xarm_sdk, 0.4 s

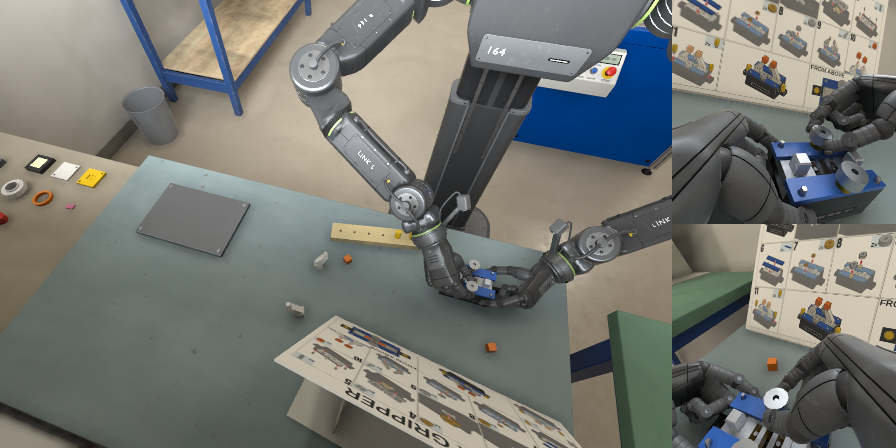R 534 -5 60, -8 72 -69, 99 11 -1, 6, tips 13 27 104, 13 55 105, 5 36 61, -8 34 54, -18 33 49. L 511 34 30, -1 -85 -53, -100 1 0, 35, tips 12 -7 104, 13 -72 105, 5 -37 52, -8 -36 47, -18 -36 43. Base. Camera 855 -163 677, -52 -17 -84, -30 95 -1
right.set_servo_cartesian([533.9, -5.3, 59.8, -179.6, -46.7, 96.0])
right.set_gripper_position(64)
right.move_thumb(12.9, 26.8, 104.1)
right.move_index(12.7, 54.6, 105.3)
right.move_middle(5.3, 36.3, 61.0)
right.move_ring(-8.2, 34.0, 54.0)
right.move_little(-18.0, 32.9, 48.8)
left.set_servo_cartesian([510.8, 34.2, 29.6, 179.8, -58.0, -90.1])
left.set_gripper_position(371)
left.move_thumb(12.4, -7.0, 104.4)
left.move_index(12.6, -72.3, 105.3)
left.move_middle(5.3, -37.4, 52.3)
left.move_ring(-8.3, -36.2, 46.9)
left.move_little(-18.4, -35.5, 43.0)
base.move(0.0, 0.0, 0.0)

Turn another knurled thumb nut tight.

right.set_servo_cartesian([532.3, -5.7, 60.1, -180.0, -46.6, 80.6])
right.set_gripper_position(0)
right.move_thumb(17.7, 61.1, 84.9)
right.move_index(19.9, 19.4, 84.2)
right.move_middle(5.3, 36.3, 58.0)
right.move_ring(-8.2, 33.6, 51.2)
right.move_little(-17.0, 32.9, 46.8)
left.set_servo_cartesian([510.8, 34.0, 29.6, 179.8, -58.1, -90.1])
left.set_gripper_position(211)
left.move_thumb(13.3, -21.2, 103.3)
left.move_index(13.7, -57.2, 104.3)
left.move_middle(5.3, -37.4, 52.2)
left.move_ring(-8.3, -36.2, 46.8)
left.move_little(-17.7, -34.7, 43.1)
base.move(0.1, 0.0, 0.0)
